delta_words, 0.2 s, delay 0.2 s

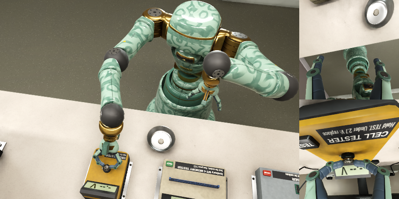R -125 725 250, -13 80 -59, 97 -1 -24, 15, tips 0 -14 85, 0 12 85. L 166 627 419, 0 100 0, -91 0 42, 83, tips 0 50 96, 0 -49 97. Camera 1576, 0 82 57, 100 0 0

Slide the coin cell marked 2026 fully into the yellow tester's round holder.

R left 1 down 10 near 1 close 14t500514493i500481490 L right 0
